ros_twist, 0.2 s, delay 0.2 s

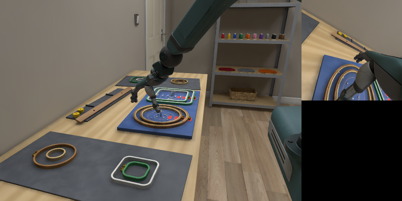R 393 578 80, 0 1 -100, 52 85 1, 96, tips 15 -26 115, 21 118 116, 4 117 119. Base. Camera -386 319 400, 90 27 -34, 29 -96 0

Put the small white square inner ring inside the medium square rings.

twist: {linear: {x: 0.001, y: 0.002, z: 0.003}, angular: {x: 0.00, y: 0.00, z: 0.00}}
gripper: {position: 0.096}
thumb: {thumb_x: 0.000, thumb_y: 0.021, thumb_z: 0.010}
index: {index_x: 0.000, index_y: -0.044, index_z: 0.009}
middle: {middle_x: 0.000, middle_y: -0.039, middle_z: -0.001}
cmd_vel: {linear: {x: 0.000, y: 0.000}, angular: {z: 0.00}}
